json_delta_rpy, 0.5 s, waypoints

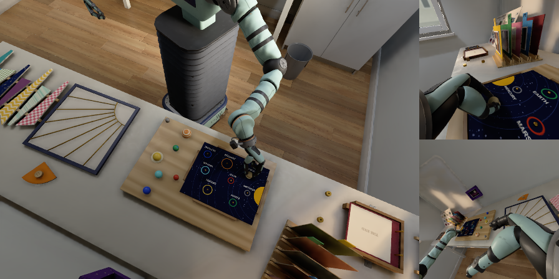R 393 -43 329, -45 86 -24, 88 38 -28, 81, tips 13 -10 103, 18 89 104, 3 90 105. L 403 695 49, 54 24 -81, 40 -92 0, 5, tips 15 -28 104, 13 -54 105, 6 -38 53. Base. Camera 708 705 807, -35 -25 -90, -69 72 7

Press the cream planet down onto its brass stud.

{"right": {"position": {"x": 1.4, "y": 2.3, "z": -0.3}, "rotation": {"roll": -0.1, "pitch": 0.1, "yaw": 0.0}}, "left": {"position": {"x": 0.9, "y": -0.1, "z": -1.6}, "rotation": {"roll": -0.6, "pitch": 0.3, "yaw": 0.0}, "grip": 0.00, "thumb": {"thumb_x": 0.0, "thumb_y": 1.0, "thumb_z": 0.0}, "index": {"index_x": 0.2, "index_y": -1.0, "index_z": 0.0}, "middle": {"middle_x": 0.0, "middle_y": 0.0, "middle_z": -1.0}}, "base": {"forward": -0.1, "left": 0.2, "turn_left": 0.0}}
